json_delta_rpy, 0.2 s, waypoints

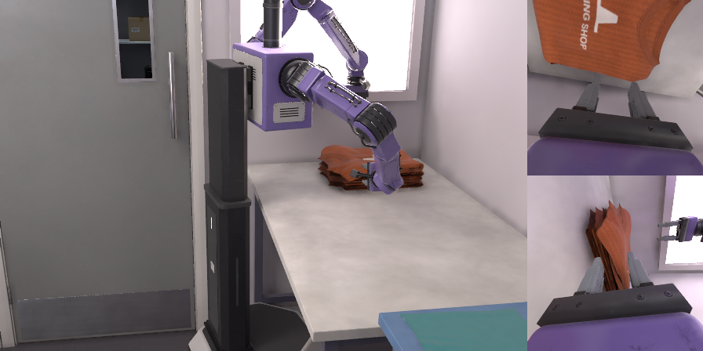R 355 -142 97, 18 96 -22, 4 22 98, 44. L 469 182 231, 0 1 -100, -98 19 0, 50. Base. Camera -668 -1877 744, 33 89 -31, 94 -34 1

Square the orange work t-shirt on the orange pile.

{"right": {"position": {"x": 0.3, "y": 4.9, "z": -6.1}, "rotation": {"roll": -0.1, "pitch": 0.0, "yaw": 0.0}}, "left": {"position": {"x": 0.0, "y": 0.1, "z": 0.0}}, "base": {"forward": 0.2, "left": 0.0, "turn_left": 0.0}}
